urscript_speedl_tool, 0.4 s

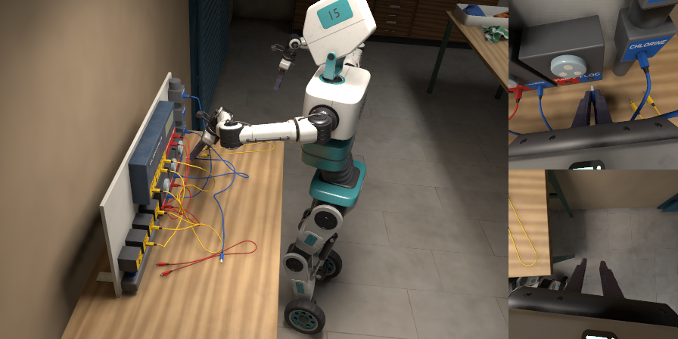R 179 1083 2198, -24 97 6, 26 0 97, 32. L -207 1199 1704, -53 85 4, 8 0 100, 12. Base. Camera 1274, 3 59 80, 100 -6 0

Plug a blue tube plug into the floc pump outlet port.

speedl(in_tool([0.000, 0.000, 0.000, 0.00, 0.00, 0.00]), a=5) # right
rq_move(191) # right
speedl(in_tool([0.014, -0.002, 0.013, 0.00, 0.00, 0.00]), a=5) # left
rq_move(255) # left
set_base([0.000, 0.000, 0.000])
